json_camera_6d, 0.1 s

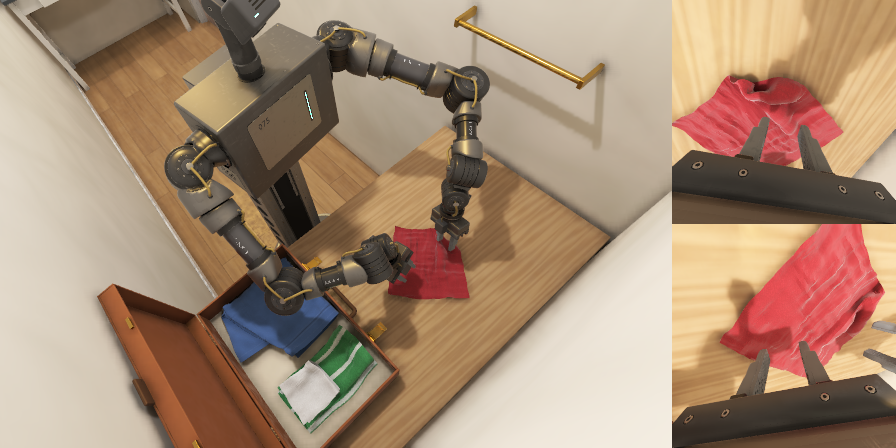R 222 150 1132, 52 39 76, 55 -83 5, 41. L 349 57 1150, 10 68 72, 54 57 -62, 41. Base. Camera 1927, -14 -48 -87
{"right": {"position": [0.222, 0.150, 1.132], "rotation": [-0.651, -0.390, 0.651, 0.552, -0.832, 0.053], "gripper": 0.041}, "left": {"position": [0.349, 0.057, 1.150], "rotation": [0.836, -0.451, 0.312, 0.540, 0.572, -0.617], "gripper": 0.041}, "base": [0.000, 0.000, 0.000]}

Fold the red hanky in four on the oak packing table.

{"right": {"position": [0.214, 0.141, 1.138], "rotation": [-0.736, -0.277, 0.618, 0.464, -0.871, 0.162], "gripper": 0.041}, "left": {"position": [0.357, 0.066, 1.145], "rotation": [0.901, -0.376, 0.217, 0.425, 0.666, -0.613], "gripper": 0.041}, "base": [0.000, 0.000, 0.000]}
